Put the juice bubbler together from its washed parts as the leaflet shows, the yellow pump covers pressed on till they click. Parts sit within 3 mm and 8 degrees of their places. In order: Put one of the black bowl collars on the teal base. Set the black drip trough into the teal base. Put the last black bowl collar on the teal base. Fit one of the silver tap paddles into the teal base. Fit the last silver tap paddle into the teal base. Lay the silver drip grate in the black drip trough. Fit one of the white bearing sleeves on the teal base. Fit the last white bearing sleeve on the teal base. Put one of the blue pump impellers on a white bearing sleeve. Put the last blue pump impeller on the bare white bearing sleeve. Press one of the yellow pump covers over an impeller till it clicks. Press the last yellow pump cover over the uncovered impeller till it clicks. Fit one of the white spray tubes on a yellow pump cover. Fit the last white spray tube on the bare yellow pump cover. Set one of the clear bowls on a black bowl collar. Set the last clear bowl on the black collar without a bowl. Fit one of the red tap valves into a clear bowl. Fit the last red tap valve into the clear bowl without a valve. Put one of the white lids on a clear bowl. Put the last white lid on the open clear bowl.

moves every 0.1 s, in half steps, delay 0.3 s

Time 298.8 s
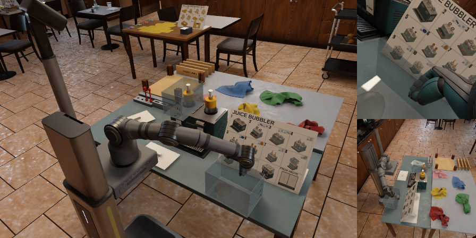C533 R559727473477597499561515577000t513533603i514543604m503544605e482654461

Rt505536475i498475483
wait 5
R498498502
hold
hold
hold
R498482502
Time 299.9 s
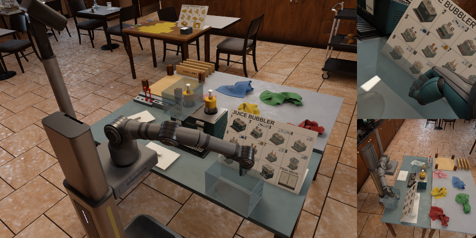C533 R559727473478598499562515577000t514533603i518542604m503543605e482653461

R498464504
R496436520500510502500
R491418539500522502500e474420499
R487402563498534502500
R481398576496542502500
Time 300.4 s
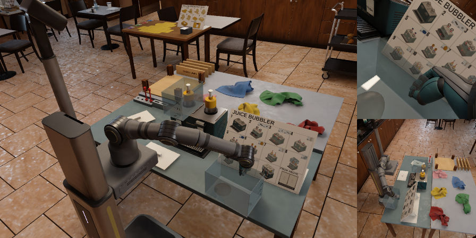C533 R559723474478598500562514577000t514533603i518542604m503543605e481650461

R480396584498544502500
R478398586498546502500
R480400586500546502500
R480400586498546502500
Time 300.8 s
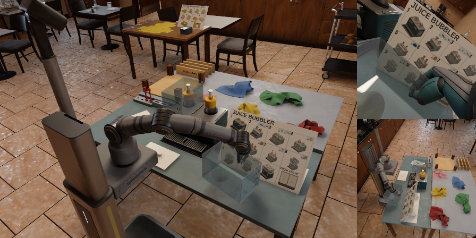C533 R557709484478598503576515564000t513533603i518542604m503543605e474632463

R480400588500544502500
R480400588498544504500
R478400588500544504500
R478400588498546502500
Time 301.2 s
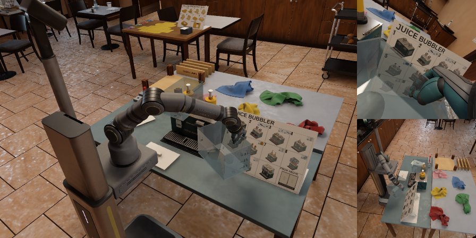C533 R553692498480598509590515541000t513533603i518542604m503543605e465617474

R480400588500546502500
R480400588500546502500
R480400588500546502500
R480400586498546502500t504536476
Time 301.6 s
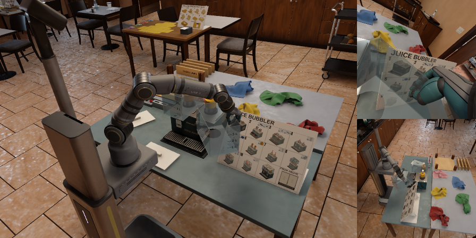C533 R550676513483598514598515516000t513533603i518542604m503543605e457609486

R480400588498546502500
R480402588500546502500
R479406592500546502500
R477416596500546502500
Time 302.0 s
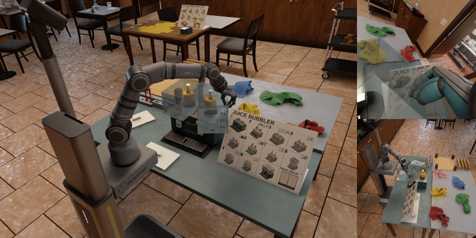C533 R546659529487598517598515490000t513533603i518542604m503543605e452606494

R477440598500544502500
R477468594500540502500
R481498576500532502500
R486516555500524500500
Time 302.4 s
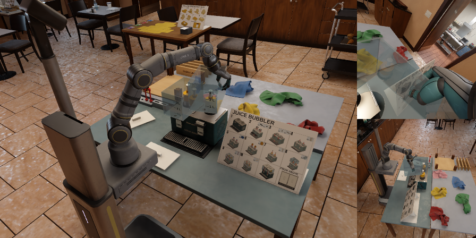C533 R543644544492598520592514464000t513533603i518542604m503543605e456610504

R493524529502516500500
R496524514
R498518504502504502500
R500512500
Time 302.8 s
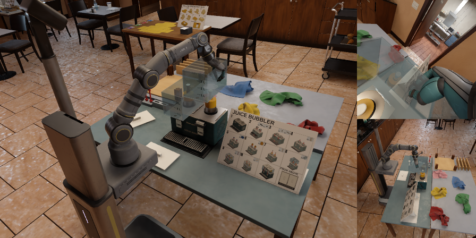C533 R540644557497598520584514447000t513533603i518542604m503543605e458615512

R498506500502500502500
R500502498504500502500
hold
R500496498
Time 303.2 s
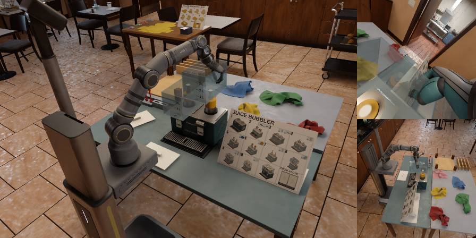C533 R539647559497598521582514445000t513533603i518542604m503543605e458615512

hold
hold
hold
hold
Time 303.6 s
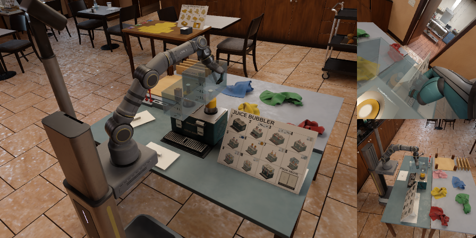C533 R540648559497598522582515445000t513533603i518542604m503543605e458615512

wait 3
R498496496
hold
hold
R500498498
Rt503536476i498475484m501482488
hold
R500498498
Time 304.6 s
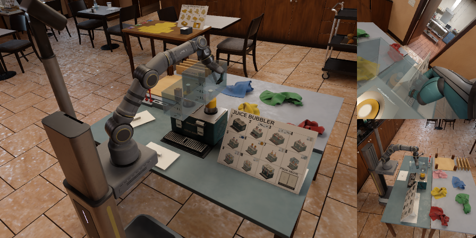C533 R539648558497598522582514445000t513533603i518542604m503543605e458614512

R500512498e503500492
R502532498e501498488
R502558498e497494488
R498580500500498500500e493492491
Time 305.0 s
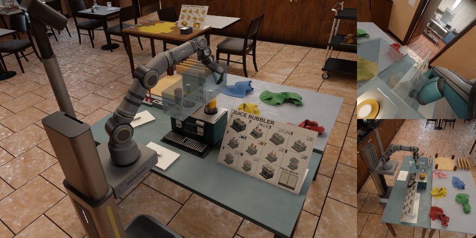C533 R540648558497598522582515445000t513533603i517542604m504543605e458614511

R496594502498500498500e493494495
R494598501498500496500e494498497
R496586502498500498500e500500502
R496574500e502502502
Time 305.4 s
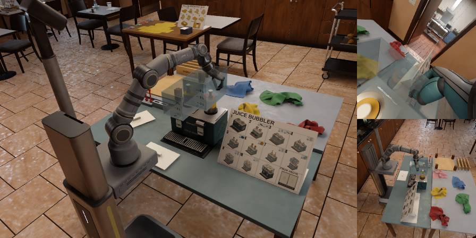C533 R540661558498598521583513445000t513533603i517542604m504543605e457613510

R496554500500500500500e504502504
R498538500e502504502
R498522500500500500500e502502502
R498514500e502502500
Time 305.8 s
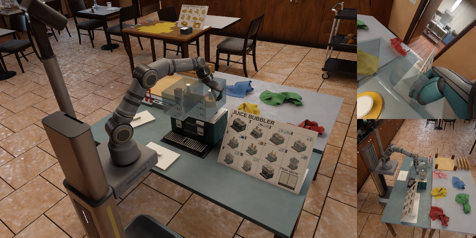C533 R539675559500598520583511445000t513533603i517542604m504543605e457614511

Re502500500
hold
hold
R500496498
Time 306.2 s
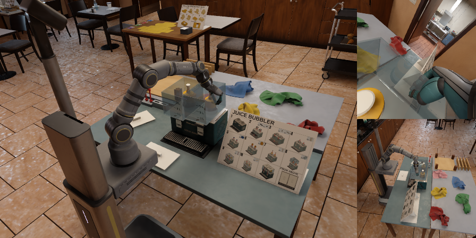C533 R539679559501598519583510445000t513533603i517542604m504543605e458614511

hold
hold
hold
hold
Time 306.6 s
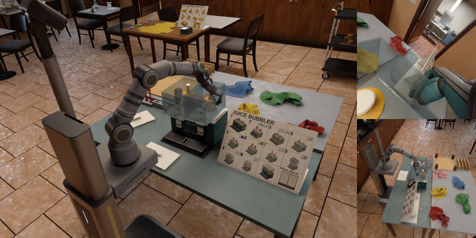C533 R539679559501598519583510445000t513533603i517542604m504543605e458614511

hold
R500502500502500500500
R500506500
R500510500
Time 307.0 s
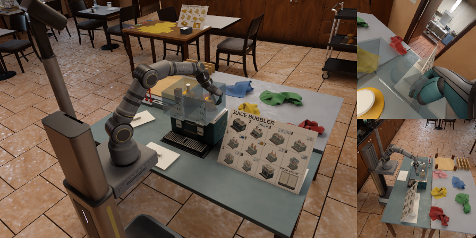C533 R539679559501598519583510445000t513533603i517542604m504543605e458614511

R498510498
R498508498
R498504498
R498500500
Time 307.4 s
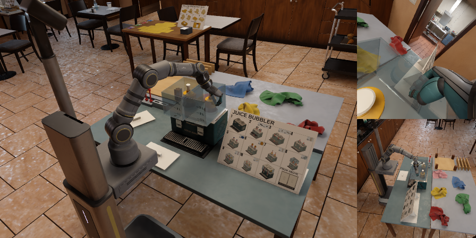C533 R539681559501598519583510445000t513533603i517542604m504543605e458614511

R498500502
R496498504
R496498504
R498500502504502504500
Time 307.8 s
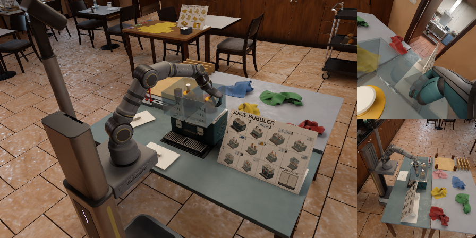C533 R539682559501598519583510445000t513533603i517542604m504543605e458614512

R502504498
R504508496505500507500t502535477i498475483
R504506496505500507500
R505506495505500507500
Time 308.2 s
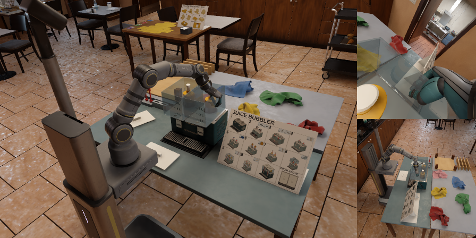C533 R539682559501598520583511445000t513533603i517542604m504543605e458614512

R507504495505500507500
R505502495
hold
hold
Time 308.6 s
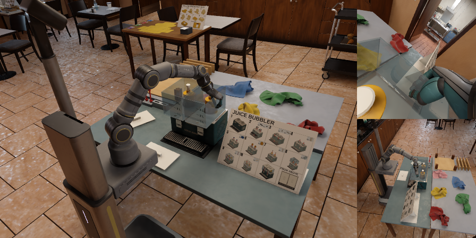C533 R539684559498598522582514445000t513533603i517542604m504543605e459615511

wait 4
R500500500500500500500t500520491i499487493m500490495
Rt501500500i500499500m500499500
Rt500499500i500501500m500501500
Rt500499500i500502500m502502500
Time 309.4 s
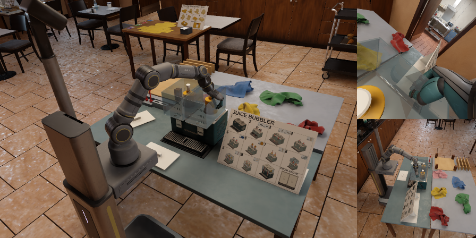C533 R540684558497597522582515445000t513533603i517542604m504543605e459615511

Rt500499499i500502499m501502499
Rt500498499i500502499m501502499
Rt500492500i500509500m501511499
Rt500491501i500509501m500510500
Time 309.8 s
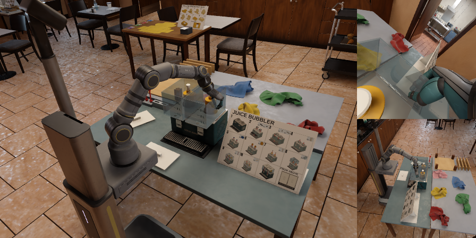C533 R540684558498597522582514445002t513531604i517545605m503545606e459615511

Rm500507500
Rt500498501
Rt500501500
Rt500502500
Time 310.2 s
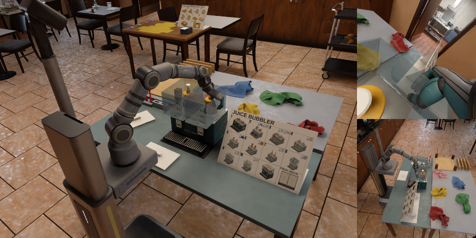C533 R540685558497597522582515445017t513524604i517553605m504554605e460615511

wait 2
R502484498
R502466498
R500438500
R498418500t500496500i500504500m500504500
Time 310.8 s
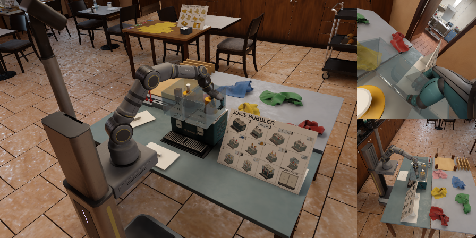C533 R540684558497597522582515445018t513524604i517554605m504555605e460615511

R497400506500498500500
R491396511498494500500
R472406535496482500500
R451420557492472499500
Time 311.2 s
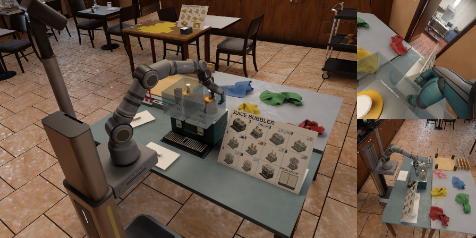C533 R540672558498597523582515445023t513521604i517557605m504557605e458613510

R435440575490464501500
R432458579490466501500
R442472568494472501500
R453484555496478500500
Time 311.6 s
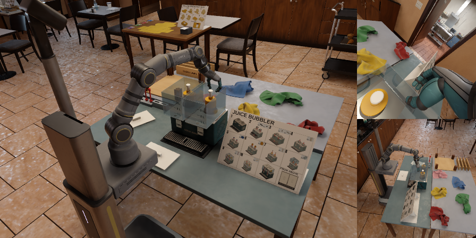C533 R533657566495598518589513456026t513520604i517558605m504559605e454612511

R468490537498484500500
R479494526498490500500
R488496517498494500500
R493498511498496500500
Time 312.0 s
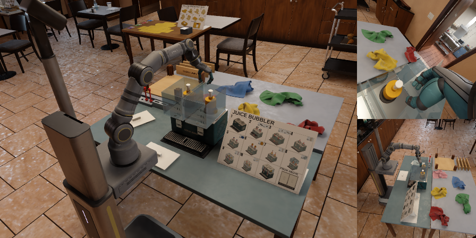C533 R524654576493599514595511469026t513520604i517558605m504559605e452612514

hold
R498498502
hold
hold
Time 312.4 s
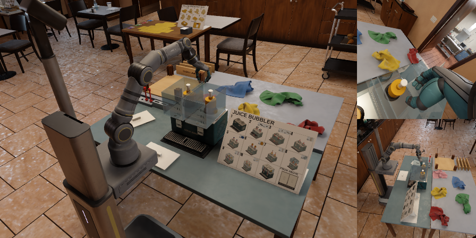C533 R522653578493599513595511472026t513520604i517558605m504559605e452612515

B501503500
B502511500
B505524500
B507538500
B509549499
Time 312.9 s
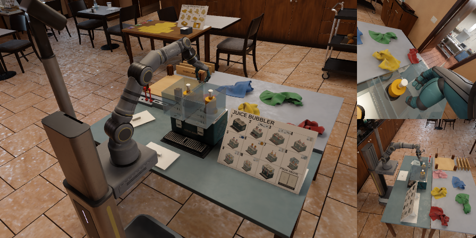C533 R521653579492599513595511472026t513520604i517558605m504559605e451612516

B511558499
B513564499
B513567499
B513567499
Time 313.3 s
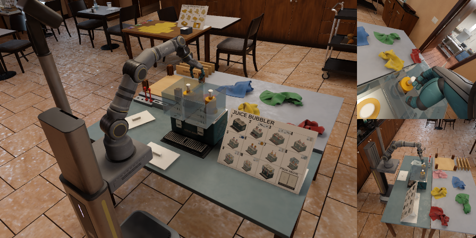C533 R511653590492599513595511472026t513520604i517558605m504559605e438612530

B513565500
B512560500
B510552499
B508542499
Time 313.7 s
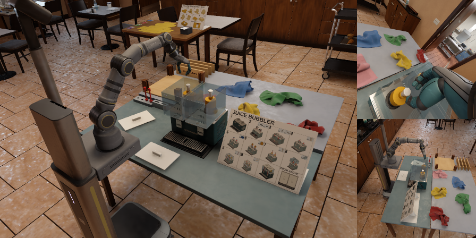C533 R493653611493599513595511472026t513520604i517558605m504559605e420612550

B506530500
B503516500
hold
hold
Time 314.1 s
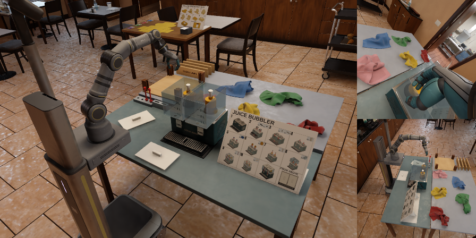C533 R479653626493599513595511472026t513520604i517558605m504559605e408612563

hold
hold
hold
hold
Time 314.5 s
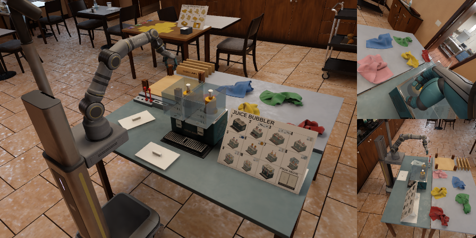C533 R478653627493599513595511472026t513520604i517558605m504559605e408612564

R500500500
R493508509500496500500
R481518522498490500500
R465534540496482500500
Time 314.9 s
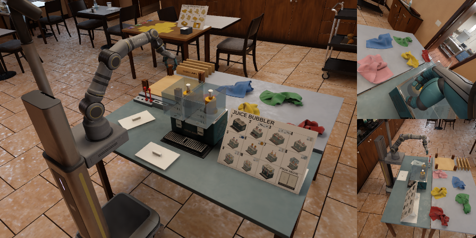C533 R478653627493599513595511472026t513520604i517558605m504559605e408612564

R449548557494474499500
R437560571492470497500
R430568579492466497500
R428570584492464497500
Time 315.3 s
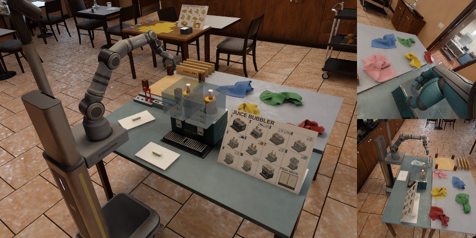C533 R473658633492599510597510480026t513520604i517558605m504559605e406612566

R426572584492462497500
R424572584493462495500
R424572584493462495500
R424570584495464495500
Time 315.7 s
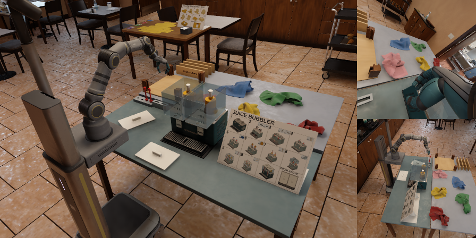C533 R461670646492600504600508500026t513520604i517558605m504559605e405615571

R426572584495464495500
R426570582495464495500
R426572582495462493500
R426572582495462493500
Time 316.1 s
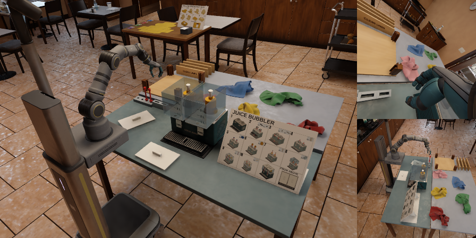C533 R448682661495600498598505521026t513520604i517558605m504559605e402620579

R426572582495462493500e486562553
R429570578497466494500
R435566571497468494500
R449558557499474494500
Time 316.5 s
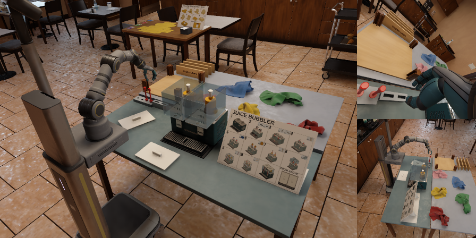C533 R435694675500600493591503542026t513520604i517558605m504559605e399629589

R461548542498478496500
R475534527500484498500
R484524518500490498500
R491514511500494498500
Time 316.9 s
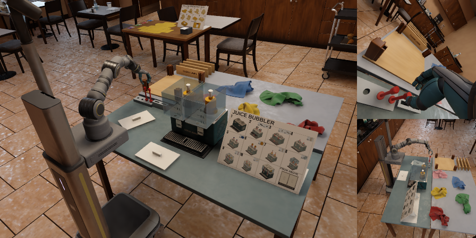C533 R425705685505599491582501557026t513520604i517558605m504559605e396640596

R495510507500496500500
R498504504
hold
hold
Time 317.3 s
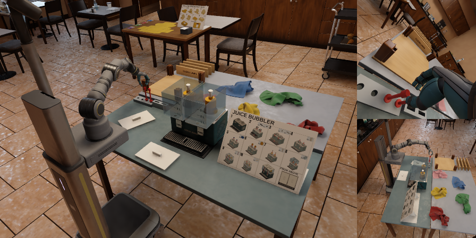C533 R422708688506599491579500561026t513520604i517558605m504559605e395643598

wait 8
R502498498
hold
hold
R504510498500500498500
R506522497
R506532497
R504532496
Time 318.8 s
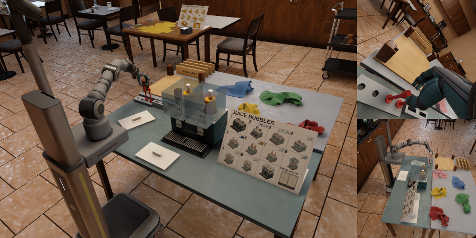C533 R422709688506599491579501561026t513520604i517558605m504559605e395644598

R502526498502498500500
R500520498
R502514498
R502510498
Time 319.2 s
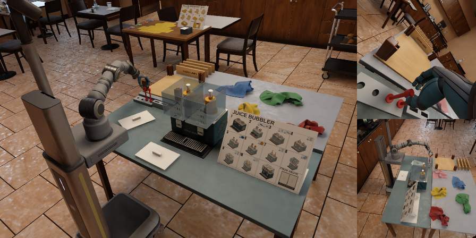C533 R423714688507599491579500561026t513520604i517558605m504559605e395646598

hold
hold
hold
Rt500504500i500496500m500495500
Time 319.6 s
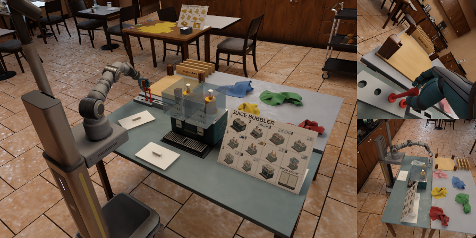C533 R423717688507599492579500562026t513520604i517558605m504559605e395646598

hold
Ri500496500
Rt500503500i500496500m500495500
Rt500503500i500496500m500495500
Ri500496500
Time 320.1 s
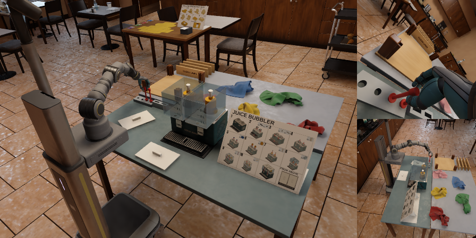C533 R423717688507599492579499562019t513523604i517555605m504555605e395646598

Rt500501500i500496500m500495500
Ri500499500m500499500
Rt500505499i500498499m500499499
Rt501510497i500496498m500499498
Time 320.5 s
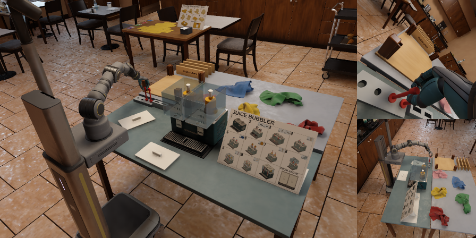C533 R423717688507599492579499562014t513524604i517552605m504551605e395646598

Rt501511497i500495498m500497498
Ri500494498
Rm500496499
hold
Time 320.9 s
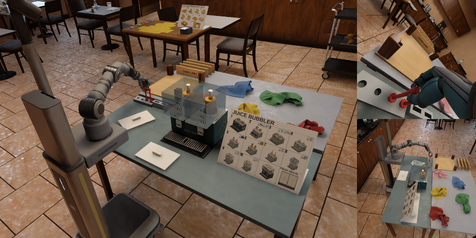C533 R423717688507599492579499562012t513526604i518551605m504550605e395646598

hold
R502482498
R502462498500502500500
R502432498500506500500
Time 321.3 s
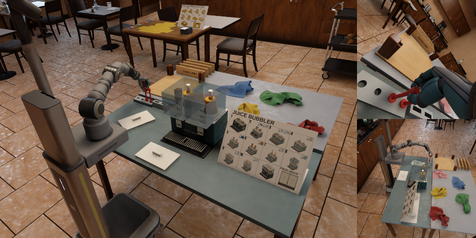C533 R423717688507599492579499562012t513526604i518551605m504550605e395646598

R501410494500512500500
R503388488500518500500
R507374477500524500500
R513372459500530500500
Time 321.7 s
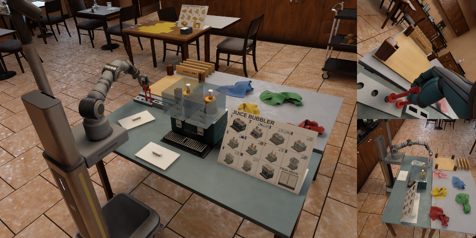C533 R423708688507599492580499559012t513526604i518551605m504550605e395643597

R517376440500532500500
R522390418498532500500e508420447
R525402402498532500500
R529420389498532500500
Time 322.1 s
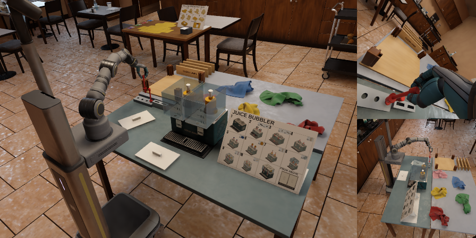C533 R425687682506599492589499546012t513526604i518551605m504550605e393633594

R532430381500532500500
R535440375498532502500
R535444371498532502500
R537446371498532500500
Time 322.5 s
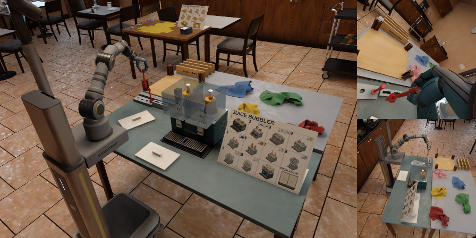C533 R430670663504600491596499527012t513526604i518551605m504550605e395618581

R537446371498532500500
R539446374498532500500
R541444374498532502500
R546444379500532500500
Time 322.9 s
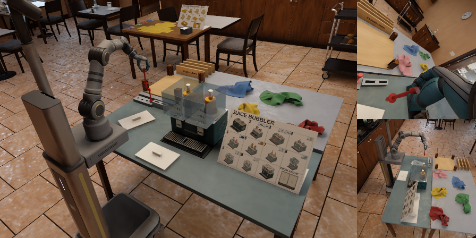C533 R435662644502600490599499511012t513526604i518551605m504550605e392607566

R552442381500532500500
R560442386498532500500
R565440389498532502500
R573438394498532502500
